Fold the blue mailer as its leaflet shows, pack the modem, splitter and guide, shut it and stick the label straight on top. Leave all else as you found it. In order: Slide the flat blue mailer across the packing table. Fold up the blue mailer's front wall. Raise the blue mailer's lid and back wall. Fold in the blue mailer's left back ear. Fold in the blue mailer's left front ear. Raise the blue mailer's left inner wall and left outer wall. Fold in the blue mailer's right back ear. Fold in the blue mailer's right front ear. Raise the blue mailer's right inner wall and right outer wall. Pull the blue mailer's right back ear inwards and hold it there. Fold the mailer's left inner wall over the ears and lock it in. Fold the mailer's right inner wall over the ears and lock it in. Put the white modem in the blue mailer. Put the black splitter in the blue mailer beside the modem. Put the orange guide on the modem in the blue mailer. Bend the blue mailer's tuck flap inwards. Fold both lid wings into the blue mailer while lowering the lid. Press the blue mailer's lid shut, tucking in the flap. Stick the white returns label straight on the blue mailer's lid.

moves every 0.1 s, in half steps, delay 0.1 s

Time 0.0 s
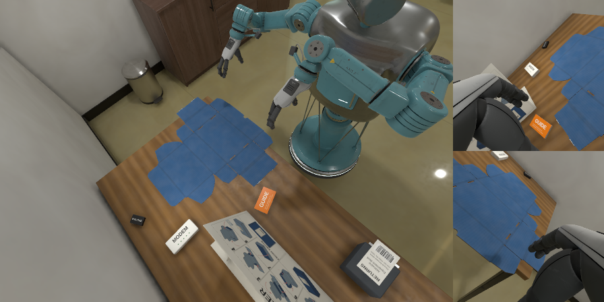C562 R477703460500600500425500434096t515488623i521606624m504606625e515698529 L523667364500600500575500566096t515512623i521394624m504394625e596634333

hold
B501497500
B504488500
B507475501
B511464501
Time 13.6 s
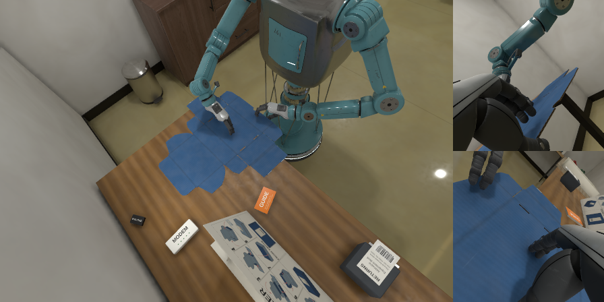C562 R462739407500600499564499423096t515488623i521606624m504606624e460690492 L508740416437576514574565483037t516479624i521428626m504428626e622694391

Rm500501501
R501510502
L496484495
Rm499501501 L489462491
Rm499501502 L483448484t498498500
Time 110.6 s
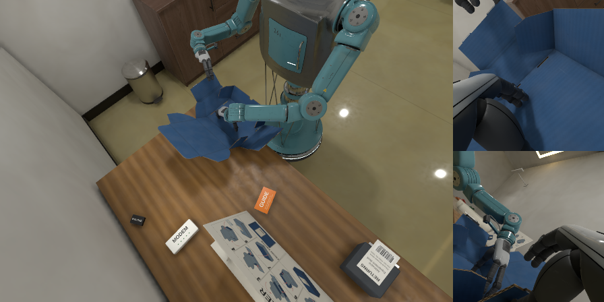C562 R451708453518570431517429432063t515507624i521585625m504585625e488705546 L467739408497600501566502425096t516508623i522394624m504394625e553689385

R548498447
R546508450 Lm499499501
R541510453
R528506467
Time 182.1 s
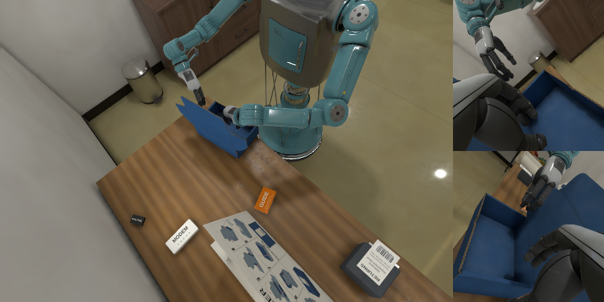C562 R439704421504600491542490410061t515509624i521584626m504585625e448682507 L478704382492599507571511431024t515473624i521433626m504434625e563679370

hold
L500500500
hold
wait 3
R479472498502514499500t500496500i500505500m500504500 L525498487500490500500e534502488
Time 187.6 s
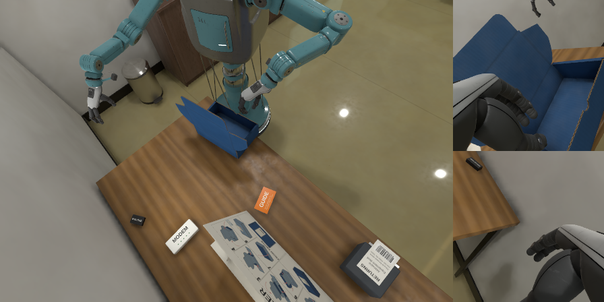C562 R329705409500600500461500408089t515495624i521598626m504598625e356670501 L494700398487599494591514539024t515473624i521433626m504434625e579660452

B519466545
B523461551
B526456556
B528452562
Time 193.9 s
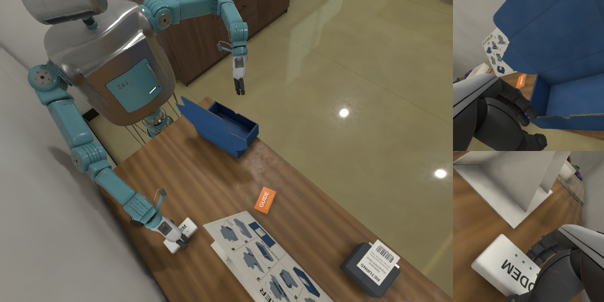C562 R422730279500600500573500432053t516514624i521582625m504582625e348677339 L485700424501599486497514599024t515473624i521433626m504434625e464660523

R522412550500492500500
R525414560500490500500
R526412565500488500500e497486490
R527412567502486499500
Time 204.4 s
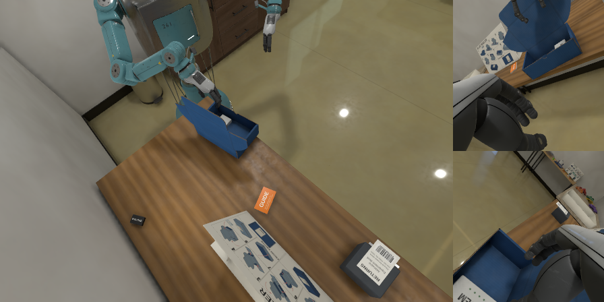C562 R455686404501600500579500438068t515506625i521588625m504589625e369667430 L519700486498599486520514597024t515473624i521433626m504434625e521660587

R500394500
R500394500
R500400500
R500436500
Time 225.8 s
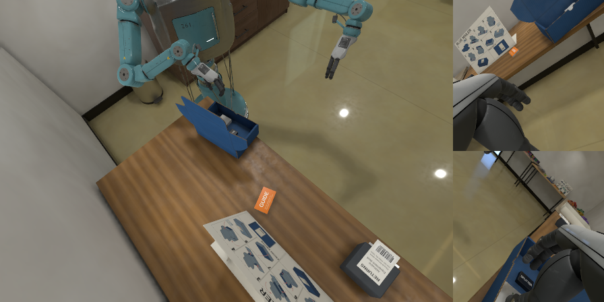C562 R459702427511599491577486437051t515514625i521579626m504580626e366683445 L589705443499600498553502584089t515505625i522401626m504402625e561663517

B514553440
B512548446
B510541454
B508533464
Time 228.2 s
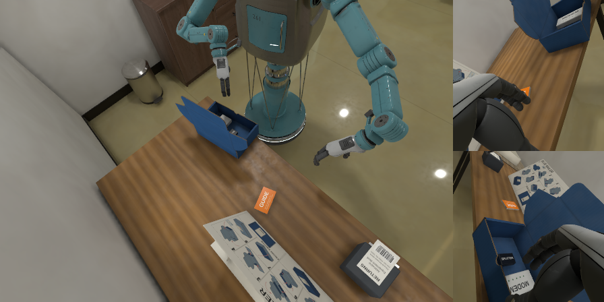C562 R471702429500599486498486401051t515514625i521579626m504580626e427683513 L563705336498600500600502510089t515505625i522401626m504402625e604663403

B498564424
B498561427
B498557431
B498553436
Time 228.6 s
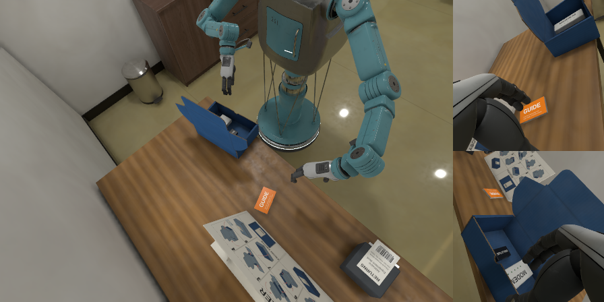C562 R475702430496599486474486404051t515514625i521579626m504580626e452683522 L542705318498600500599502486089t515505625i522401626m504402625e598663373

B498548442
B498543449
B498537456
B498530463
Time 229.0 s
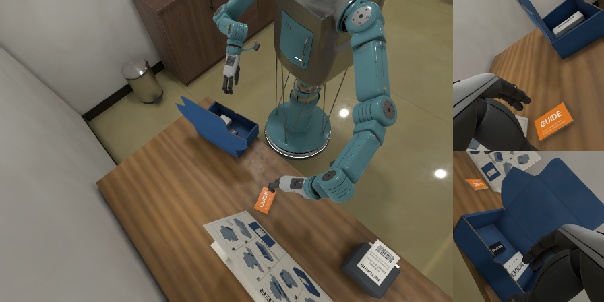C562 R477702431494599487457486411051t515514625i521579626m504580626e472683525 L523705308498600501595502468089t515505625i522401626m504402625e588663352

B498524471
B499517480
B499510488
hold
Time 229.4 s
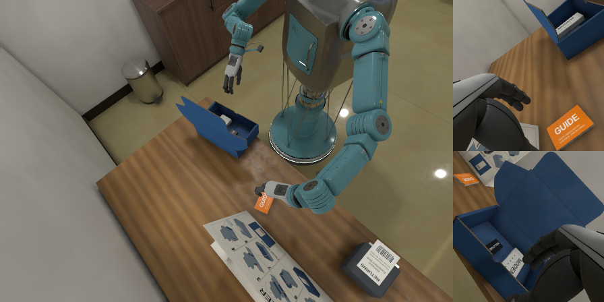C562 R479702431493599488449486415051t515514625i521579626m504580626e482683525 L513705304498600501591502459089t515505625i522401626m504402625e582663342

hold
hold
hold
hold
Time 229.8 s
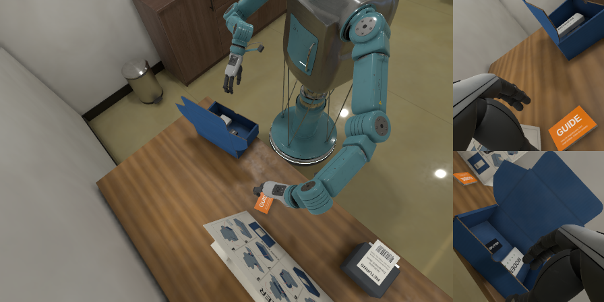C562 R479702431493599488449486415051t515514625i521579626m504580626e483683526 L512705305498600501591502459089t515505625i522401626m504402625e581663342

hold
hold
Re515518494
Re535544484
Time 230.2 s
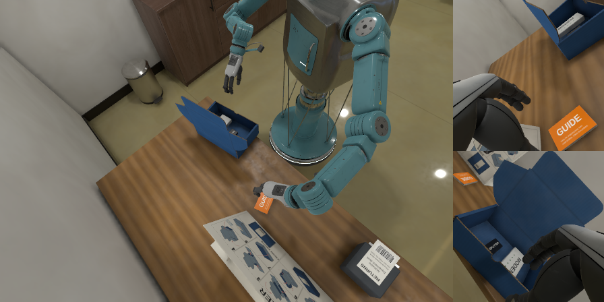C562 R479702431493599488449486415051t515514625i521579626m504580626e483683526 L512705304498600501591502459089t515505625i522401626m504402625e581663342

Re551558475
R500500500e557558472
Re561554466
Re565550463
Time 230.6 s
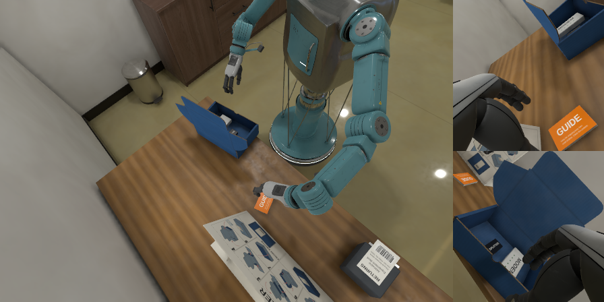C562 R479702431493599488449486415051t515514625i521579626m504580626e492694521 L512705304498600501591502459089t515505625i522401626m504402625e581663342

Re550534470
hold
hold
R486498539 L490510503
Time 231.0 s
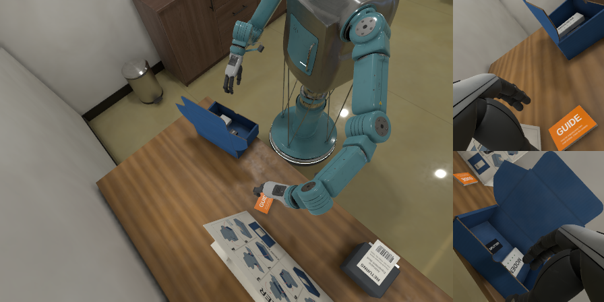C562 R479702431493599488449486415051t515514625i521579626m504580626e502701515 L512705304498600501591502459089t515505625i522401626m504402625e581663342

R471498576 L483520505500502500500
R466498594 L479522508
R466496594 L481522507500502500500
R467496592 L482524503500502500500
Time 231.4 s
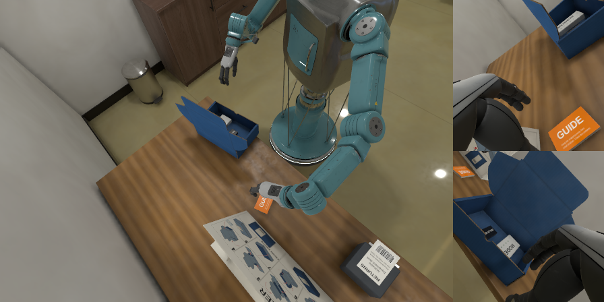C562 R473702446493599487449486415051t515514625i521579626m504580626e501701527 L509709305498600501591502458089t515505625i522401626m504402625e578664343

R467498592 L478524504
R468498594 L479522506500502500500
R468498594e518480582 L481522507500504500500
R467498592e524478579 L481522505
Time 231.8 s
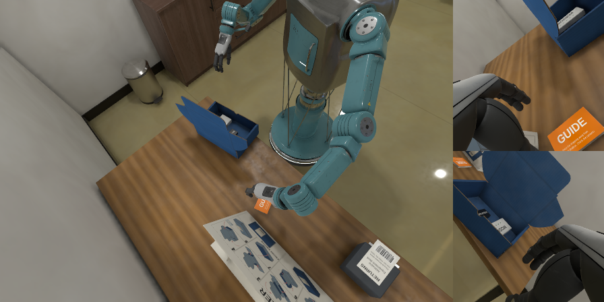C562 R466701466493599487449486415051t515514625i521579626m504580626e503697547 L504714306498600502590503456089t515505625i522401626m504402625e573665344

R467498592e525472576 L481524505
R465496593e527466574 L479522506498502501500
R465498593e529466567 L481522505
R465498593e531468560 L481524505500502500500
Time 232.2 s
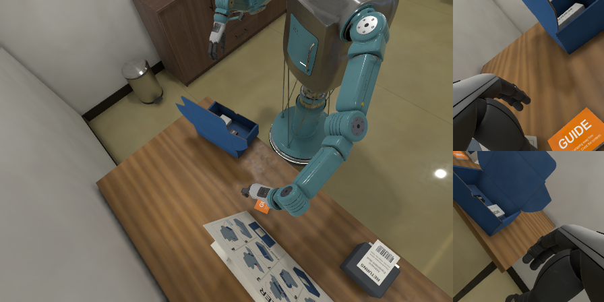C562 R459700486493599487449486415051t515514625i521579626m504580626e508691563 L500719308498600501589503455089t515505625i522401626m504402625e568665346

R470498587e530474548 L481522505500502500500
R482498555 L487512504
L496504501
R498500501502502501500
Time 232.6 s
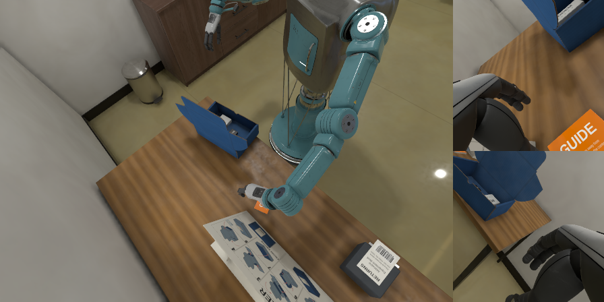C562 R454700501493599487449485415051t515514625i521579626m504580626e514686573 L497722309498600501589503454089t515505625i522401626m504402625e561664348

hold
R500500500
hold
hold
hold
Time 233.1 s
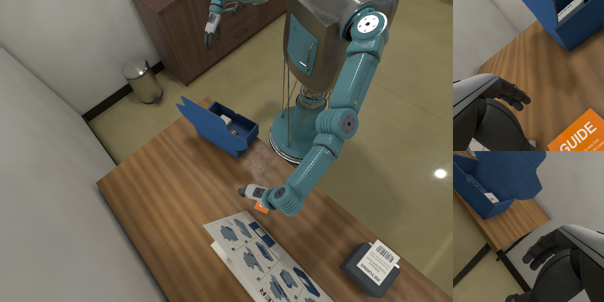C562 R454700501492599488448486416051t515514625i521579626m504580626e514686573 L497722309498600501589503454089t515505625i522401626m504402625e561664348

R500502500
hold
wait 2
L523524500500498500500t500496500i500503500m500505500
L542548503500494500500
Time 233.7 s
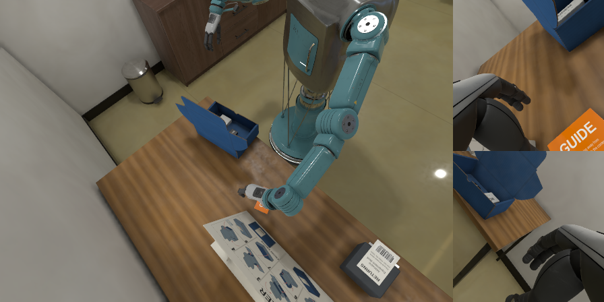C562 R454700501492599488448486416051t515514625i521579626m504580626e514686573 L497722309498600501589503454089t515505625i522401626m504402625e561664348

L542560511t500496500i500503500m500505500
L529560521t500497500i500503500m500505500
L513556517t500496500m500505500
R500500500 L503546510i500503500m500505500
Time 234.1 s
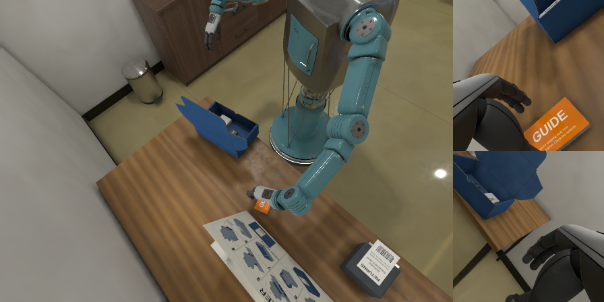C562 R454700501492599488448486416051t515514625i521579626m504580626e514686573 L505734311498600501590502456078t515500625i521406626m504408625e572673348

L499528504t500497500m500505500
Lt500497500i500503500m500505500
Lm500505500
Lt500496500i500503500m500505500
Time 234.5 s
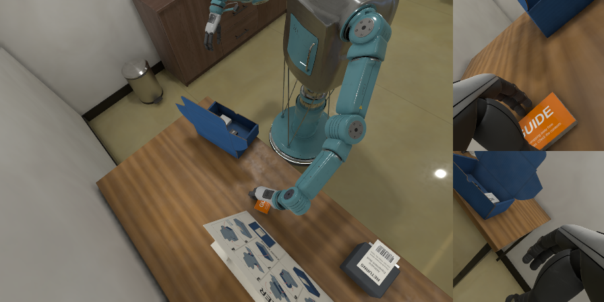C562 R454700501492599488448486416051t515514625i521579626m504580626e514686573 L505739312498600501590502456071t515498625i521409626m504415625e571675350

Lt500496500m500505500
Lt500495500i500503500m500505500
L500508500m500505500
L500512500t500494500i500502500m500505500
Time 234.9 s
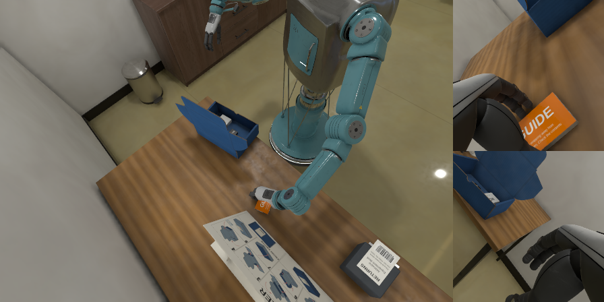C562 R454700501492599488448486416051t515514625i521579626m504580626e514686573 L505739312498600501590502456066t515497624i521412626m504421625e571675350

Li500503499m500505500
Lm500505500
Lt499493500i500504500m500505500
Li500505500m500505500
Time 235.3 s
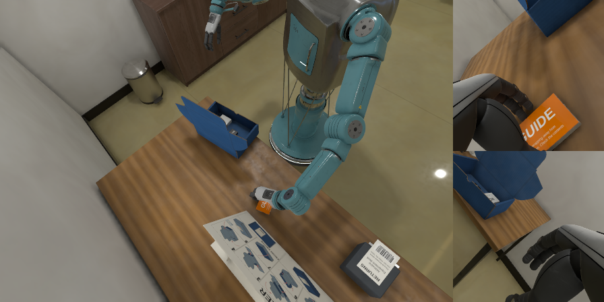C562 R454700501492599488448486416051t515514625i521579626m504580626e514686573 L505739312498600500590502456063t516498624i521416625m504425625e570675350

Lt499492500i500505500m500505500
Lt499492500i500505500m500505500
Lt499497500i500505500m501500500
Li500505500
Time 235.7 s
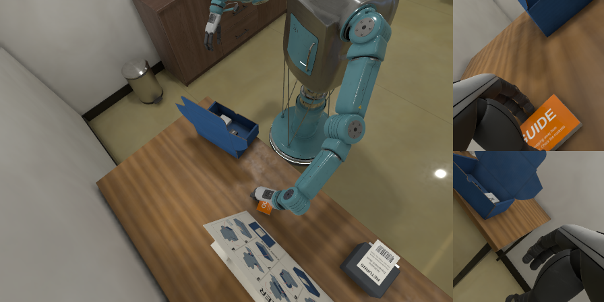C562 R454700501492599488448486416051t515514625i521579626m504580626e514686573 L505739312498600500590502456057t516496624i521421625m504428625e570675350

Li500505500
L502512501i500505500
Li500505500m499500500
Li500505500
Lt499495501i500501500
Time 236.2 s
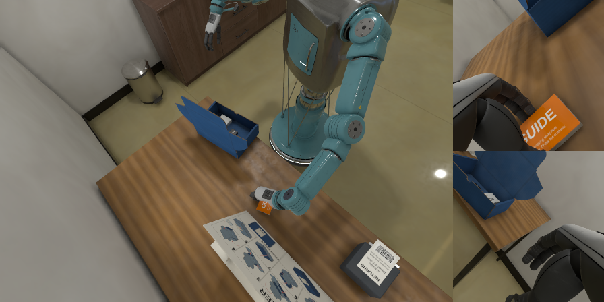C562 R454700501492599488448486416051t515514625i521579626m504580626e514686573 L505739312498600501590502456054t516496624i521427626m504427625e570675350

L502508501t500491500i500503499m500502499
L503486503502498499500t500487500i500506499m501503499
L505462509501496502500t500485500i500507499m501504499
L506448528501488502500t500487500
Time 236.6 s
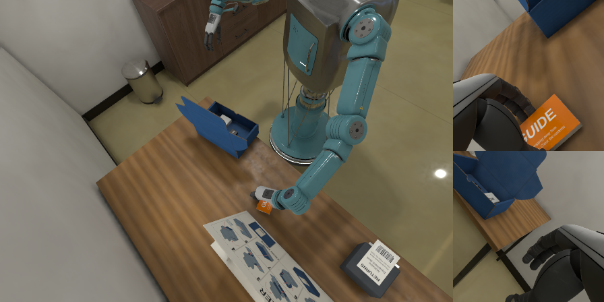C562 R454700500493599488448486416051t515514625i521579626m504580626e514686573 L505737312498600501590502457052t515494624i521427625m504427625e572675349

L509454549500482500500m500505499
L511458563500476500500e595500492
L511456578500472500500t501488500e595488490
L509456591502468501500
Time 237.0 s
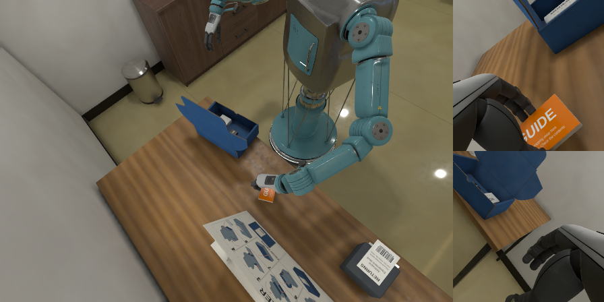C562 R454700500492599488448486416051t515514625i521579626m504580626e514686573 L507728323498600500596502471052t515494624i521427626m504427625e590677348

L504458596502464501500
L499458596502462501500
L499462596502462501500
L495464595502464501500
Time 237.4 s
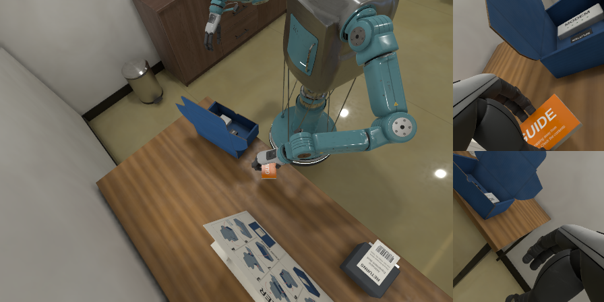C562 R454700501492599488448486416051t515514625i521579626m504580626e514686573 L508719343498600499600502497052t516494624i521427626m504427625e604673346

L486468593502464499500
L473474590500462500500
L462480587500462500500
L453484584501462502500
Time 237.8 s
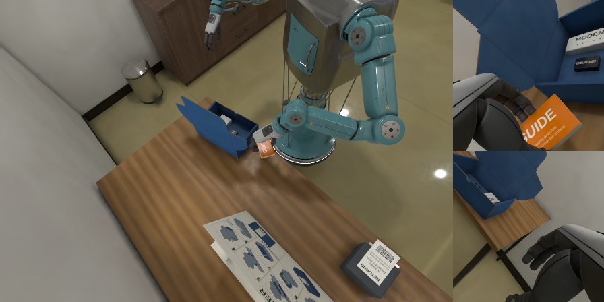C562 R454700501492599488448486416051t515514625i521579626m504580626e514686573 L505713362498600499597502524052t516494624i521427626m504427625e600680349

L442488582500462500500
L434492583500464500500
L429496580500464500500
L425500575500466500500
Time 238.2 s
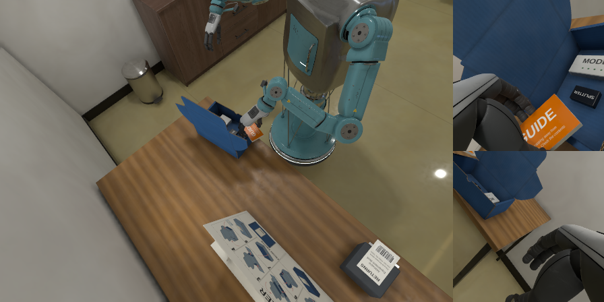C562 R454700501492599488448486416051t515514625i521579626m504580626e514686573 L492711380498600499587503549052t516494624i521427626m504427625e578692361

L420502570500470500500
L415506561500472500500
L409512552498474501500
L405514547498476501500
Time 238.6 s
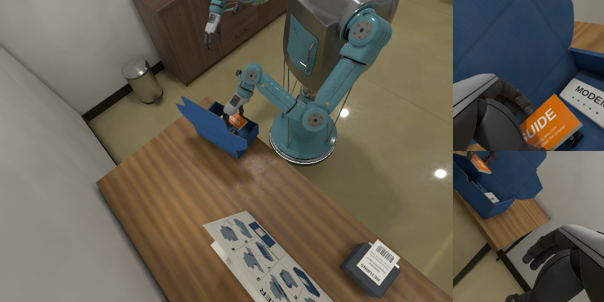C562 R454700501492599488448486416051t515514625i521579626m504580626e514686573 L475711394499600499573502568052t516494624i521427626m504427625e555695378

L404516543501478502500
L418516533501482502500
L455510517
hold
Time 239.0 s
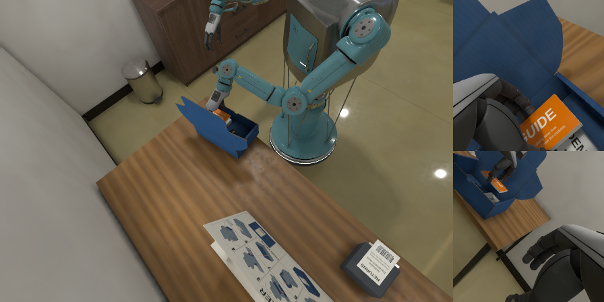C562 R454700501492599488448486416051t515514625i521579626m504580626e514686573 L457714402499600498563502578052t516494624i521427626m504427625e538688394

hold
hold
hold
hold
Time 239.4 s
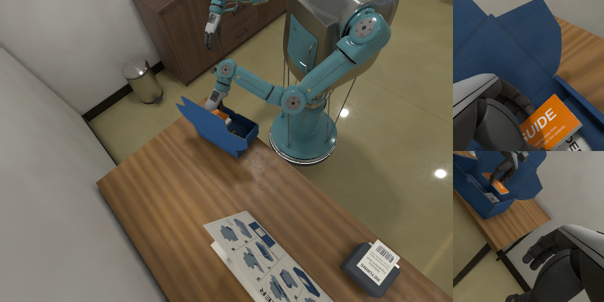C562 R454700501492599488448486416051t515514625i521579626m504580626e514686573 L456715402498600498563503578052t516494624i521427626m504427625e537688395

L498502501
hold
L498500501
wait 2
L503530497500498500500
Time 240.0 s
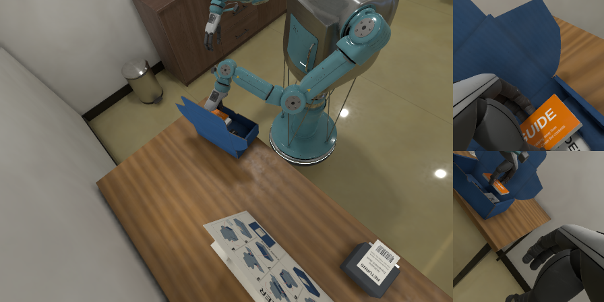C562 R454700501492599488448486416051t515514625i521579626m504580626e514686573 L456715402498600498563503578052t516494624i521427626m504427625e537688395

L505560496
L503572497
L500566500e513512503
L501552502
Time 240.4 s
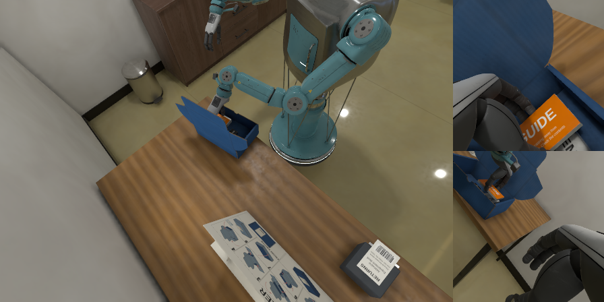C562 R454700501492599488448486416051t515514625i521579626m504580626e514686573 L457725402499600498562503578052t516494624i521427626m504427625e540691396

L502538499
L500520500
hold
hold
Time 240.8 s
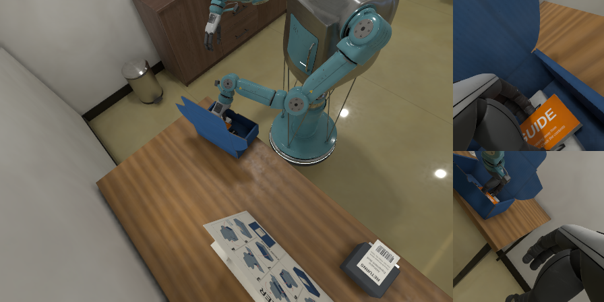C562 R454700501492599488448486416051t515514625i521579626m504580626e514686573 L457733402498600498562503578052t515494624i521427626m504427625e541692396

L500502500t501491500i499506499m500503499
Lt500497500i500502500m500501500
Lt500501500i500499500m500499500
Lt500501500i500499500m500499500
Lt500502500i500498500m500498500
Lt500503500i500498500m500498500
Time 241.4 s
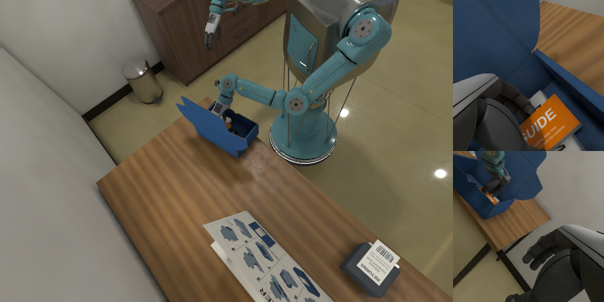C562 R454700501492599488448486416051t515514625i521579626m504580626e514686573 L457733402498600498562502578055t515495624i521425626m504426626e541692396

Lt500506500i500493500m500493500
Lt500510500i500486500m500486500
hold
Lt500506499
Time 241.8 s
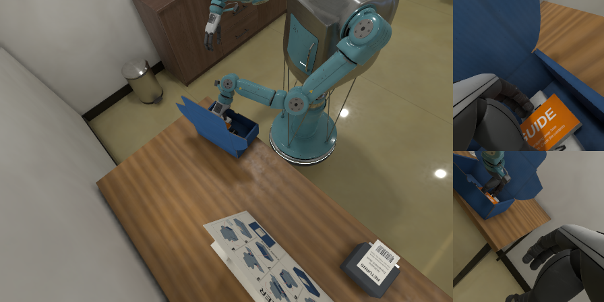C562 R454700501492599488448486416051t515514625i521579626m504580626e514686573 L457733402498600498562502578073t515502624i521414626m504415626e541692396

Lt500500499
Lt500495500
Lt500493501
Lt500492501
Lt500483501i499508500m500505499
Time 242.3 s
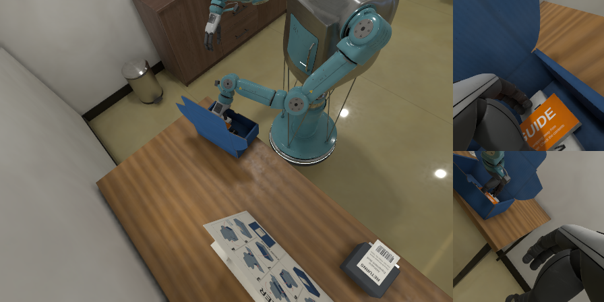C562 R454700501492599488448486416051t515514625i521579626m504580626e514686573 L457733402498600498562503578077t515502624i521411626m504411626e541692396

Lt501470499i499518499m500510499
Lt502463495i499523497m500512498
Lt500508499i501491499m500495500
Lt500513499i501489500m500491501
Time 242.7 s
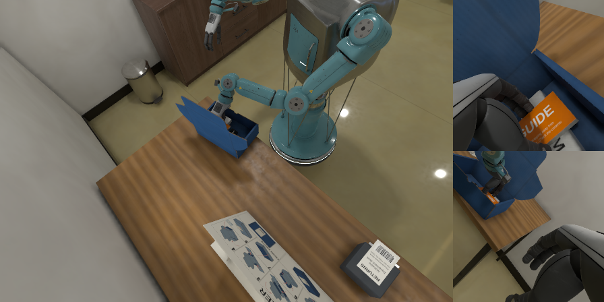C562 R454700501492599488448486416051t515514625i521579626m504580626e514686573 L457733402498600498562502578051t515485625i521420626m504419625e541692396

Lt500515499i501489500m500491501
Lt500512499i500496500m500497500
Li500501500
Lm500501500
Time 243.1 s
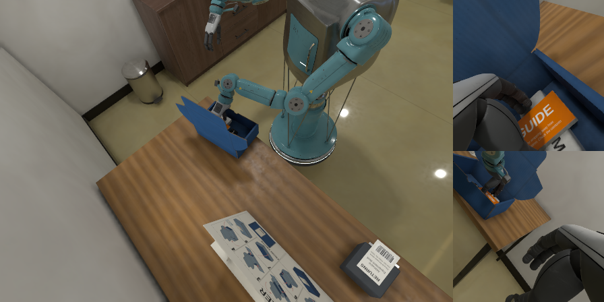C562 R454700501492599488448486416051t515514625i521579626m504580626e514686573 L457733402498600498562502578075t515499624i521408625m504410625e541692396

Lt500501500
Lt500499500
Lt500498501
Lt500497501
R498498494 L500494500t500496501
R497484466498506499500 L500456500t500495500
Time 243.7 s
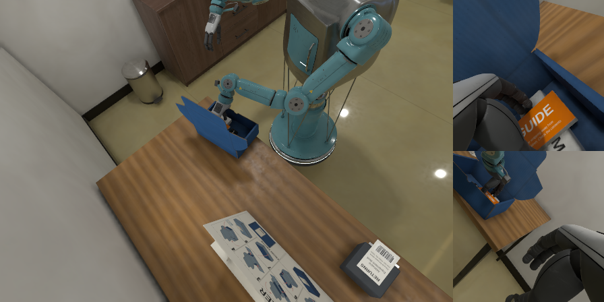C562 R454700500492599488448486416051t515514625i521579626m504580626e514686573 L457733402498600498562502578075t515500624i521410626m504410625e541692396

R493470438496512499500 L501414498
R491462422496514499500 L510406491500506500500
R492460417496514499500 L524424481500514500500
R492460417496514499500 L543448467499524502500
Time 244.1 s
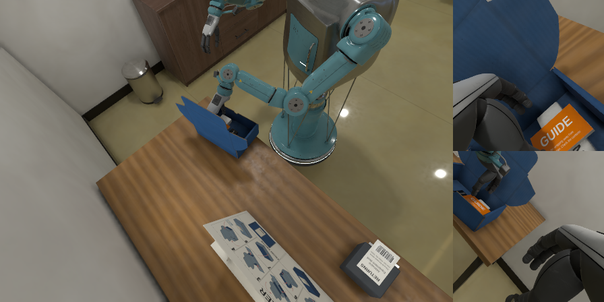C562 R453694487492599487441485420051t515514625i521579626m504580626e506687566 L458717401498600498564503576071t515496624i521410626m504411625e540690394

R492460419496516499500e446508415 L557470457499532502500e558514424
R490460420496516499500e448506411 L565482451499536502500
R490462420496514499500 L569486448501538502500
R490462420496514499500 L569486448501538502500
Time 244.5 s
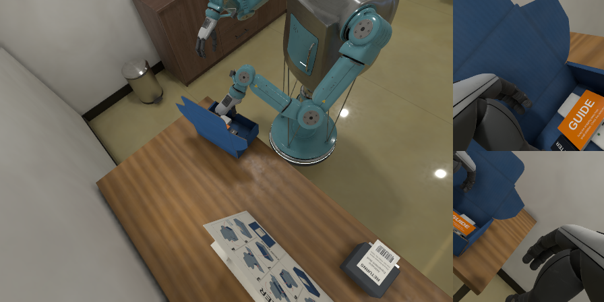C562 R451685470492598485433483428051t515514625i521579626m504580626e493688549 L470711392495600498581506559071t515496624i521410626m504411625e551692379

R492460419496514499500 L569486448499538502500
R492460419496514499500 L569486448499538502500
R492462419496514499500 L569486448501538504500
R490462420496516499500 L569486448501538504500
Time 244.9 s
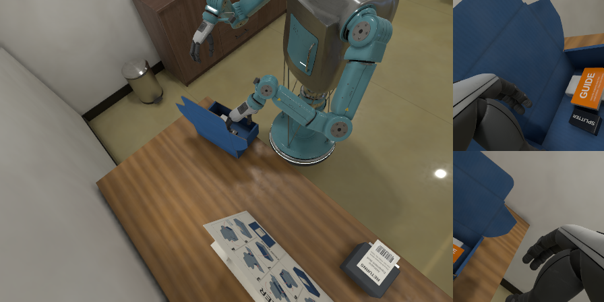C562 R449677452491598483425482436051t515514625i521579626m504580626e484685530 L485707380492600499594508534071t515496624i521410626m504411625e570692364

R490462420496516499500 L569486448499538502500
R490460420494514502500 L569486448499538502500
R492462419494514502500e485456430 L569486450501538502500
R492462419496514499500e477436446 L569486450501538502500
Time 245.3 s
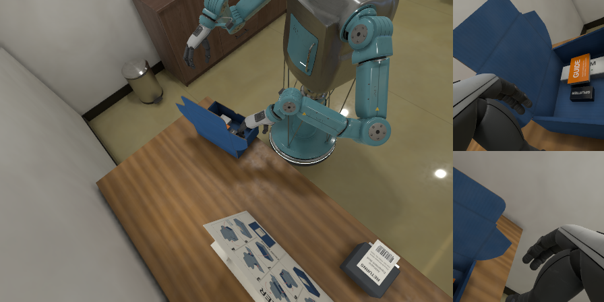C562 R446669435489598481419480445051t515514625i521579626m504580626e480678512 L499704369489599500599511506071t515496624i521410626m504411625e592682351

R493462421496514499500e474422457 L569486448501538502500
R492464427496514499500e479420460 L565486451501536504500
R492466432496512499500e486430458 L560486454501532504500e566366478
R492476450496510499500e497454466 L539490468499524502500e535380482
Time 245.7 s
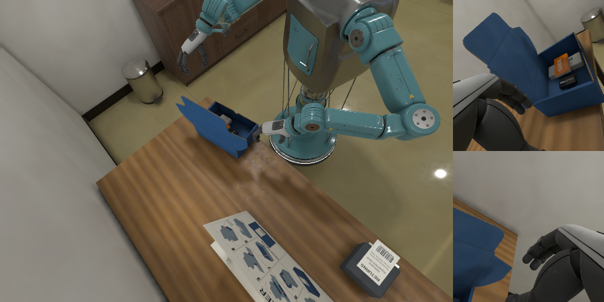C562 R445661419488597480413480455051t515514625i521579626m504580626e475663501 L514701359487599503597514479071t515496624i521410626m504411625e612662344

R498490478 L515494487e508436492
R499498496 Le499482498
hold
hold
